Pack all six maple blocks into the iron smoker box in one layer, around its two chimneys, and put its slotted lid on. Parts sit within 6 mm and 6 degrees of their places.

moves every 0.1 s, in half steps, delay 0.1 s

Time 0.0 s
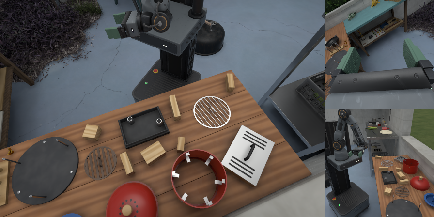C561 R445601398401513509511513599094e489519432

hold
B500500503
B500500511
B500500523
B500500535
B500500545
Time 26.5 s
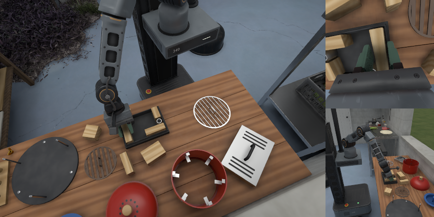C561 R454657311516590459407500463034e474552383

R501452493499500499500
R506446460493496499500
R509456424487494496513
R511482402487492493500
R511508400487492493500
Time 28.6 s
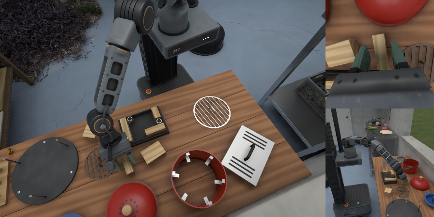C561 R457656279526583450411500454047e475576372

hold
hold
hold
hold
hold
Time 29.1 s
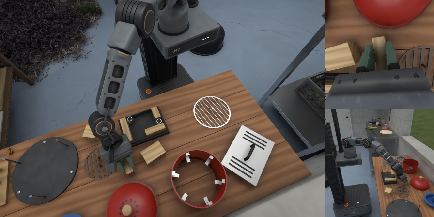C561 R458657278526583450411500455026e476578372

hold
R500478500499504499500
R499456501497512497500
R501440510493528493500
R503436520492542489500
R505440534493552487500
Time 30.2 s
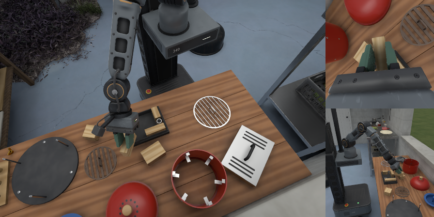C561 R460637295493576436405514528026e486542386

R511504568507560499500
R511508571508560500500
R511514574510560501500
R512518578511560503500
R514520576514554506500
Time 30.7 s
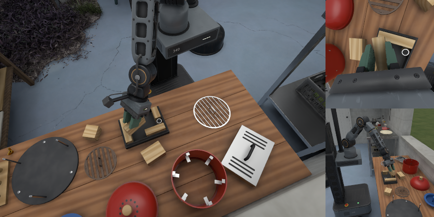C561 R463639313464580453432512573026e493536390

R512520572516548507500
R511520559514538506500
R508516540511526503500
R504510521
hold
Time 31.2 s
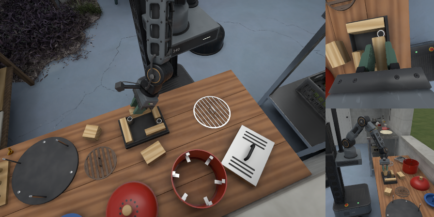C561 R465644329448583479463500593026e499535390

R501500499500500500500
hold
hold
R501504496
R504510496500502500500
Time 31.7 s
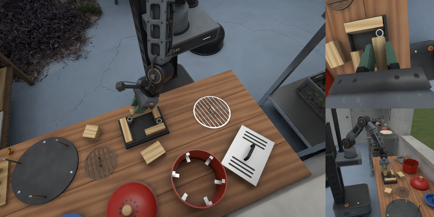C561 R466644329448583479463500593026e499535389

R503514497
R501518499
R500524500
R500526500
R499528501
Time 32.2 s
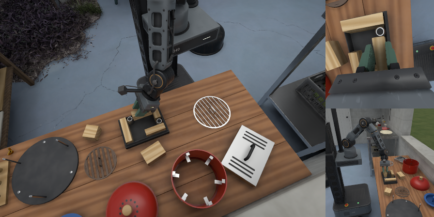C561 R466649329447583480464500593026e499538387

R499528501
R500526503
R500522503
R499512501
hold
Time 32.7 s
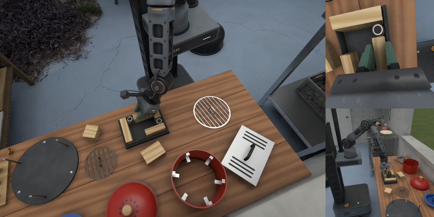C561 R466656329448583479464500593026e498542383

hold
hold
R501500501500500500510
R501500501500500500508
R500500500
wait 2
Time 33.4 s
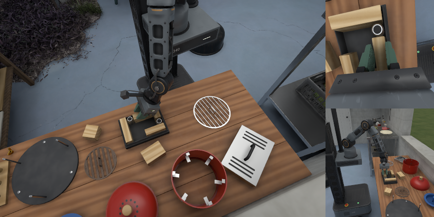C561 R466656329448583479464500593030e498543382

hold
hold
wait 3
R500478500
R494456497499496499500
R468452487493482496500
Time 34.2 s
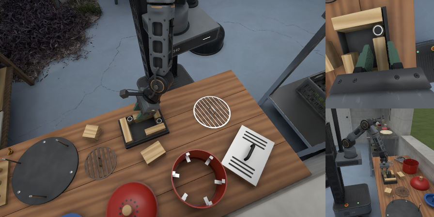C561 R465651329448583478462501593034e498539385

R438460474489468494540
R420476467490456493540
R414490464493448493540
R417500467496444493540
R420504470499442496540
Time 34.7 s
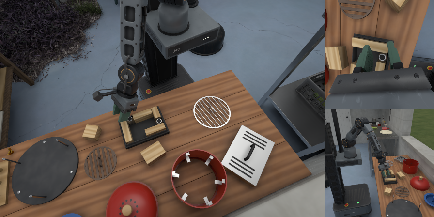C561 R444645321468583454428510568043e483538391

R424508471503442500532
R424510471504444501500
R422512473507448504500
R425512475510454507500
R442514481508466509500
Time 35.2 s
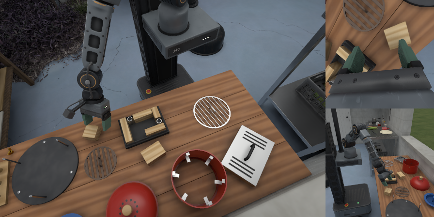C561 R423648314491586449403504524075e466551390

R459514487504478507500
R477508491501488504500
hold
hold
hold
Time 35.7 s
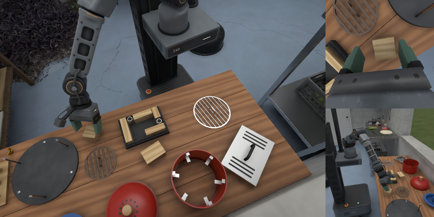C561 R417650312493587450401500514075e463556389

R500500500
hold
R497502497
R492506494500498500500
R489512491
R490514487
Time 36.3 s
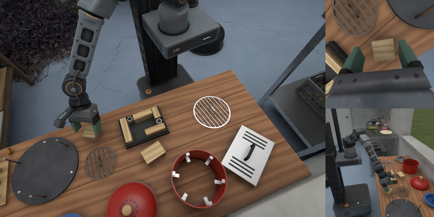C561 R416651311494587450401500513075e462557388

R493518487
R496520487
R499520490500500500471
R500512492
R500506494
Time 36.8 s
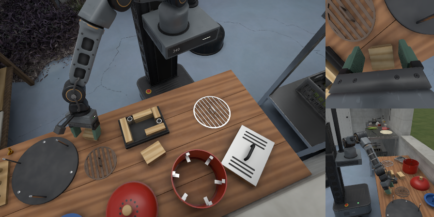C561 R415656308494587450401500513075e461564386

hold
hold
hold
hold
hold
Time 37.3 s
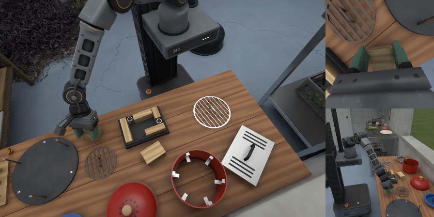C561 R415657307494587450401500513054e461564385

hold
R501478501499498501490
R507454501
R532438504497492503500
R561436508496486501500
R588446512497482500500
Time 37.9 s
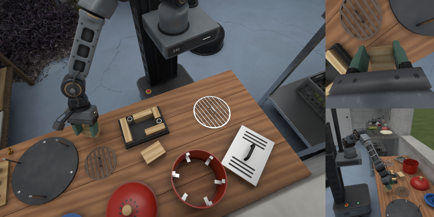C561 R420647308495585448400499509054e463557387

R606460514501476499500
R616476515501474499500
R619488518501474499500
R619498518501472499500
R619502518501472499500
